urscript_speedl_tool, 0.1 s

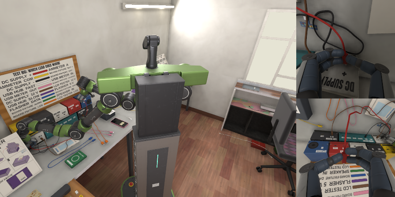R -524 672 1109, -47 88 12, -33 -5 -94, 4, tips 0 -14 128, 12 7 130, -12 7 131. L -852 921 833, -1 96 26, -67 19 -72, 3, tips 0 9 125, 12 -11 128, -12 -11 132. Base. Camera 1757, 1 50 86, 100 -2 0

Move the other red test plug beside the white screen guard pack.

speedl(in_tool([0.000, 0.000, 0.000, 0.00, 0.00, 0.00]), a=5) # right
rq_move(255) # right
set_thumb([0.000, -0.016, 0.015]) # right
set_index([0.000, 0.007, 0.010]) # right
set_middle([0.000, 0.009, 0.008]) # right
speedl(in_tool([0.164, -0.017, -0.009, 0.05, 0.17, -0.01]), a=5) # left
rq_move(255) # left
set_thumb([0.000, 0.000, 0.000]) # left
set_index([0.000, 0.000, 0.000]) # left
set_middle([0.000, 0.000, 0.000]) # left
set_base([0.000, 0.000, 0.00])
